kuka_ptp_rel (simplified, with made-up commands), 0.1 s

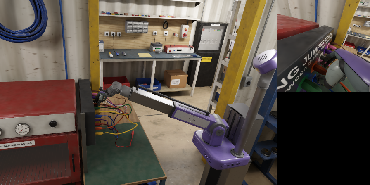R joints 16 108 280 -26 -70 79, 865 -304 391, 48 4 -87, 9 -100 0, 33, tips 15 23 122, 24 72 123, 6 71 123, -8 30 72, -18 30 64. Torso joints 703. Base. Camera 976 1013 1157, -27 -85 -45, -96 27 8

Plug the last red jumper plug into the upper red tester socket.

PTP_REL {A1 0.19, A2 0.82, A3 -3.6, A4 0.23, A5 -0.92, A6 -1.43}
GRIP(28.9)
SET_thumb({thumb_x -0.3, thumb_y 4.9, thumb_z -0.2})
SET_middle({middle_x 0.0, middle_y -2.9, middle_z -0.1})
SET_ring({ring_x 0.0, ring_y 0.2, ring_z 4.0})
SET_little({little_x -0.4, little_y 0.2, little_z 2.1})
